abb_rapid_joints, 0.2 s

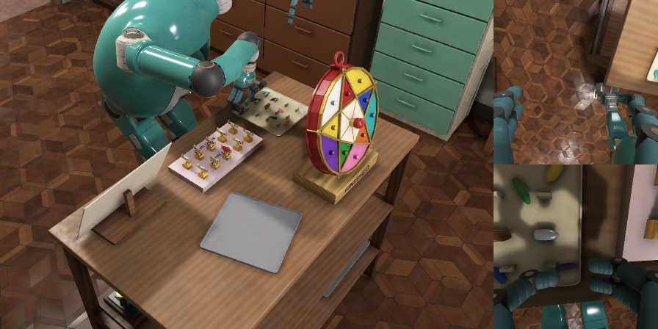R joints 123 44 -83 122 -83 88 19, 364 -38 39, -1 -13 -99, -10 -99 13, 30, tips 0 -26 129, 12 21 131, -12 21 131. L joints 114 115 -60 122 -62 103 -51, 362 379 210, 1 0 -100, 0 -100 0, 126, tips 0 75 145, 12 -74 147, -12 -74 147. Torso joints 363. Base. Camera 1063 -1255 1090, -35 64 -68, 87 50 2
T_ROB_R: MoveAbsJ [122.5,44.4,-82.9,121.6,-82.5,87.8,19.0], vmax, fine, tool0;
T_ROB_R: g_MoveTo 29.6;
T_ROB_R: Set_thumb [0.0,-25.7,129.0];
T_ROB_R: Set_index [11.5,20.9,130.6];
T_ROB_R: Set_middle [-11.5,21.2,130.6];
T_ROB_L: MoveAbsJ [114.2,114.6,-59.8,121.7,-62.2,102.9,-50.6], vmax, fine, tool0;
T_ROB_L: g_MoveTo 126.1;
T_ROB_L: Set_thumb [0.0,75.1,145.4];
T_ROB_L: Set_index [11.5,-74.1,146.5];
T_ROB_L: Set_middle [-11.5,-74.1,146.5];
Set_torso [363.0];
Set_base [0.0,0.0,0.0];

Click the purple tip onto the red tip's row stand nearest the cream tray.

T_ROB_R: MoveAbsJ [121.8,45.7,-82.6,121.7,-81.6,86.1,37.6], vmax, fine, tool0;
T_ROB_R: g_MoveTo 24.6;
T_ROB_R: Set_thumb [0.0,-19.7,128.0];
T_ROB_R: Set_index [11.5,19.4,129.1];
T_ROB_R: Set_middle [-11.5,20.1,129.5];
T_ROB_L: MoveAbsJ [114.3,114.6,-59.8,121.7,-62.1,102.9,-50.6], vmax, fine, tool0;
